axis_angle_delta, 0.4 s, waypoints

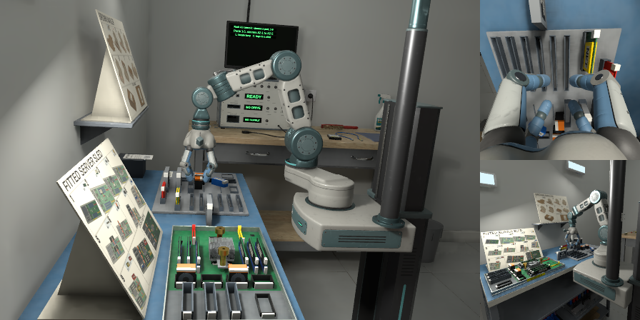R 477 -151 100, 0 1 -100, 68 -73 0, 55, tips 0 -37 157, 36 0 157, 0 37 157, -36 0 157. Base. Camera 513 1277 486, -12 -97 -22, -99 11 7

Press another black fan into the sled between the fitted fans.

position: -1.0 -16.8 -0.5; rotation: -0.62 0.36 -0.70 0.7; gripper: 5.4; thumb: 0.0 0.1 0.0; index: -0.1 0.0 0.0; middle: 0.0 0.0 0.0; ring: 0.0 0.0 0.0
base: 0.0 0.0 0.0
